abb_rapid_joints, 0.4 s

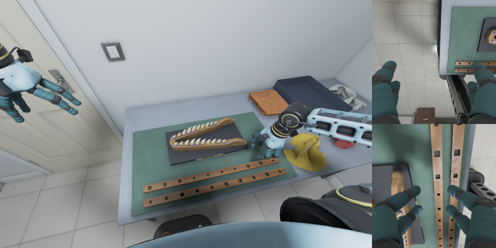R joints 30 97 -56 122 -96 63 30, 334 -386 169, 0 7 -100, -100 5 0, 40, tips 18 -28 131, 19 28 131, -19 28 131, -19 -28 131. L joints 107 60 -86 97 -79 108 -51, 469 300 430, 0 0 -100, 0 -100 0, 112, tips 19 66 131, 19 -66 131, -19 -66 131, -19 66 131. Torso joints 778. Base. Head -12 52. Camera 126 -16 711, 60 -13 -79, -21 -98 0
T_ROB_R: MoveAbsJ [30.4,96.7,-56.4,122.1,-95.6,63.0,30.5], vmax, fine, tool0;
T_ROB_R: g_MoveTo 39.8;
T_ROB_R: Set_thumb [18.5,-27.8,130.8];
T_ROB_R: Set_index [18.6,28.2,131.1];
T_ROB_R: Set_middle [-18.6,28.1,131.2];
T_ROB_R: Set_ring [-18.6,-27.7,131.2];
T_ROB_L: MoveAbsJ [106.7,60.0,-85.8,96.8,-79.2,107.5,-51.3], vmax, fine, tool0;
T_ROB_L: g_MoveTo 111.7;
T_ROB_L: Set_thumb [18.6,66.1,131.0];
T_ROB_L: Set_index [18.6,-66.1,131.0];
T_ROB_L: Set_middle [-18.6,-66.1,131.0];
T_ROB_L: Set_ring [-18.6,66.1,131.0];
Set_torso [778.2];
Set_base [0.0,0.0,0.0];
Set_head [-12.0,52.0];

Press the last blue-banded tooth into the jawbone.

T_ROB_R: MoveAbsJ [30.3,96.6,-56.4,122.4,-95.9,63.1,30.9], vmax, fine, tool0;
T_ROB_R: g_MoveTo 39.9;
T_ROB_R: Set_thumb [18.5,-27.9,130.8];
T_ROB_R: Set_index [18.6,28.3,131.1];
T_ROB_R: Set_middle [-18.6,27.8,131.2];
T_ROB_R: Set_ring [-18.6,-27.4,131.2];
Set_base [0.0,-0.1,0.0];
